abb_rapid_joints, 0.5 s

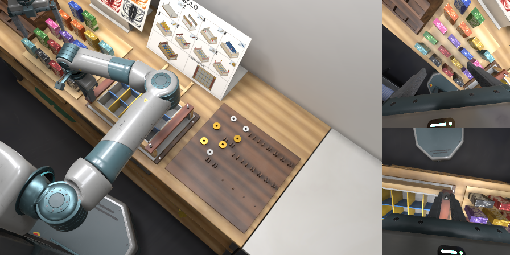R joints 87 11 -95 109 -95 86 -69, 483 52 110, 0 0 -100, 21 98 0, 23. L joints 92 51 -83 103 -87 98 -87, 599 308 222, 0 0 -100, 64 -76 0, 128. Torso joints 759. Camera 45 -619 1379, 36 19 -91, 47 -88 0
T_ROB_R: MoveAbsJ [87.0,10.6,-95.2,108.9,-94.9,85.5,-69.2], vmax, fine, tool0;
T_ROB_R: g_MoveTo 22.7;
T_ROB_L: MoveAbsJ [91.6,50.9,-83.1,103.1,-87.0,97.6,-87.3], vmax, fine, tool0;
T_ROB_L: g_MoveTo 128.0;
Set_torso [759.4];

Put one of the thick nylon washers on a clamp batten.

T_ROB_R: MoveAbsJ [86.7,10.4,-95.6,108.7,-95.3,85.2,-69.2], vmax, fine, tool0;
T_ROB_R: g_MoveTo 37.7;
